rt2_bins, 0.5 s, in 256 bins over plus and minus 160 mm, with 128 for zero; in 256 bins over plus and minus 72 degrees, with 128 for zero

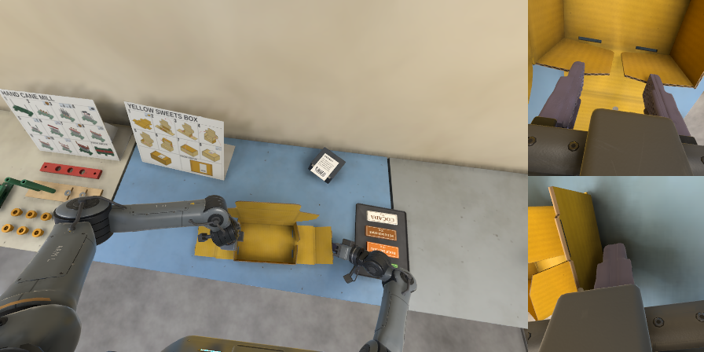R 297 -242 22, 29 66 -69, 4 -73 -68, 0. L 276 128 94, 1 -1 -100, -100 -2 -1, 63. Base. Camera 216 6 944, 36 4 -93, 10 -99 0

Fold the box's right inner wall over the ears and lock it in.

0 128 144 132 105 125 128 255 128 128 128 128 128 128 84 128 128 128
